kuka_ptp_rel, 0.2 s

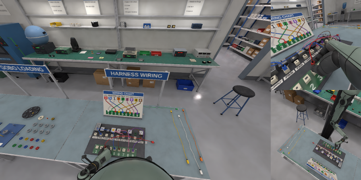R joints -66 -5 83 -56 -89 161, 419 226 872, 67 18 -71, 29 -96 3, 2, tips 21 41 148, 21 72 151, 8 54 75, -14 52 67. Torso joints 823. Base. Head -6 42. Camera 113 -9 1810, 74 -7 -67, -10 -100 0

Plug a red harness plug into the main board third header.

PTP_REL {A1 -0.37, A2 1.20, A3 -3.18, A4 -0.28, A5 0.57, A6 1.29}
GRIP(0.0)
